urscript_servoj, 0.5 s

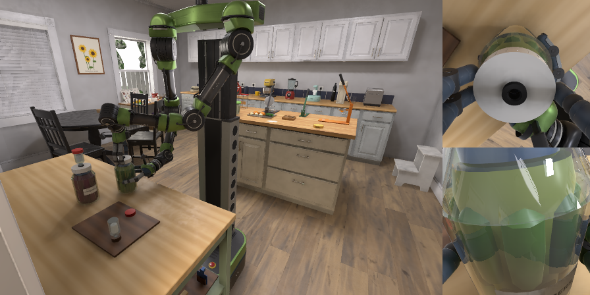R joints -30 -23 82 -139 -30 -119, 449 -184 929, 86 -48 -17, -49 -87 0, 81, tips 0 -46 145, 12 51 146, -12 53 146. L joints -41 28 75 41 -107 89, 440 -184 1030, 0 0 -100, -80 -60 0, 68, tips 0 42 145, 12 -43 147, -12 -43 147. Torso joints 793. Base. Camera 998 704 1438, -80 -49 -35, -52 85 1
servoj([-0.5318, -0.3997, 1.4349, -2.4173, -0.5161, -2.0698]) # right
rq_move(91) # right
set_thumb([0.000, -0.046, 0.145]) # right
set_index([0.012, 0.051, 0.146]) # right
set_middle([-0.012, 0.053, 0.146]) # right
servoj([-0.7179, 0.4809, 1.3005, 0.7150, -1.8636, 1.5462]) # left
rq_move(118) # left
set_thumb([0.000, 0.042, 0.145]) # left
set_index([0.012, -0.043, 0.147]) # left
set_middle([-0.012, -0.043, 0.147]) # left
set_torso([0.793])
set_base([0.000, 0.000, 0.0000])

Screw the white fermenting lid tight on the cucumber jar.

servoj([-0.5315, -0.4003, 1.4352, -2.4207, -0.5163, -2.0672]) # right
rq_move(120) # right
set_thumb([0.000, -0.013, 0.139]) # right
set_index([0.012, 0.025, 0.144]) # right
set_middle([-0.012, 0.024, 0.143]) # right
servoj([-0.7243, 0.3678, 1.4758, 0.6387, -1.5447, 2.0356]) # left
rq_move(101) # left
set_thumb([0.000, 0.047, 0.145]) # left
set_index([0.012, -0.047, 0.147]) # left
set_middle([-0.012, -0.046, 0.147]) # left
set_base([0.000, 0.000, -0.0003])
